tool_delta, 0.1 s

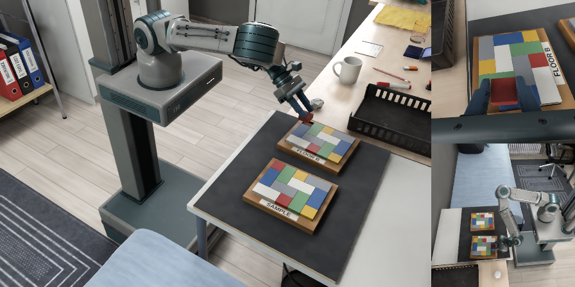R 308 747 993, 60 62 -51, -65 0 -76, 36. Base. Camera 852, 0 67 74, 100 0 0

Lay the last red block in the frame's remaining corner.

R490470504504500497497 B500500500
